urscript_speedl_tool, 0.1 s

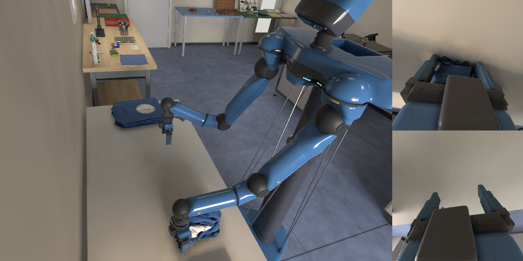R -82 920 1140, 0 100 0, -33 0 95, 94. L 28 1049 589, 0 100 0, -48 0 88, 94. Base. Camera 1061, 6 60 80, 99 -10 0

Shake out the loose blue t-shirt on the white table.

speedl(in_tool([0.000, 0.000, 0.000, 0.00, 0.00, 0.00]), a=5) # right
rq_move(0) # right
speedl(in_tool([0.000, 0.000, 0.000, 0.00, 0.00, 0.00]), a=5) # left
rq_move(27) # left
set_base([0.000, 0.000, 0.00])
